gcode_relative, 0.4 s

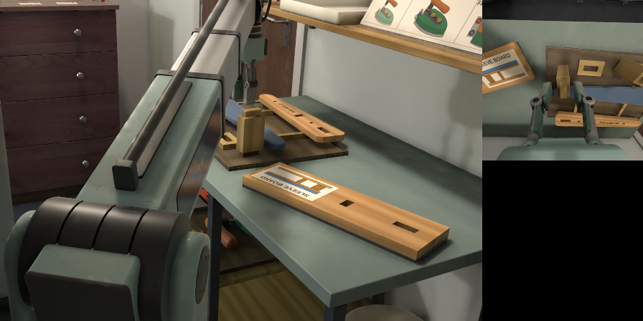R 523 620 157, 0 0 -100, -6 100 0, 39. Base. Camera -71 -475 506, 44 81 -38, 89 -46 5

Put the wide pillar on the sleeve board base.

G91 G1 X8.9 Y1.0 Z0.2 A0.0 B0.1 C0.3 S39.2
